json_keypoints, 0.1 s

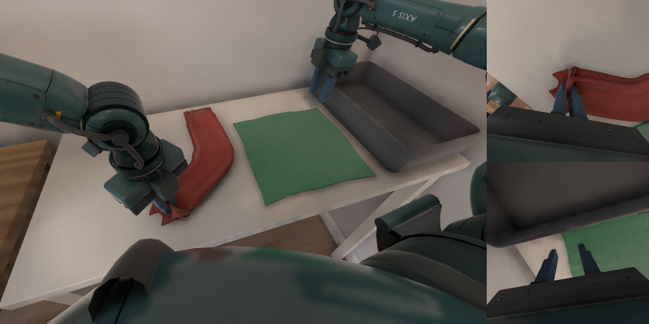R 494 -419 862, 2 8 -100, -99 13 0, 40. L 340 26 816, 2 -1 -100, 56 -83 2, 7. Base. Head -23 49. Camera 100 -30 1171, 60 -25 -76, -39 -92 0
{"right": {"points": [492.7, -428.7, 982.0, 524.4, -422.5, 862.6, 464.6, -414.9, 862.3]}, "left": {"points": [337.7, 27.1, 936.0, 347.7, 14.4, 816.3, 332.3, 37.1, 815.7]}, "base": [0.0, 0.0, 0.000], "head": [-0.400, 0.861]}

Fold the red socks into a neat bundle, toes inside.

{"right": {"points": [493.1, -428.9, 981.7, 524.7, -422.6, 862.2, 464.9, -415.0, 862.0]}, "left": {"points": [338.1, 26.6, 932.9, 347.9, 13.5, 813.2, 332.3, 36.6, 812.7]}, "base": [-0.1, -0.1, 0.000], "head": [-0.397, 0.860]}
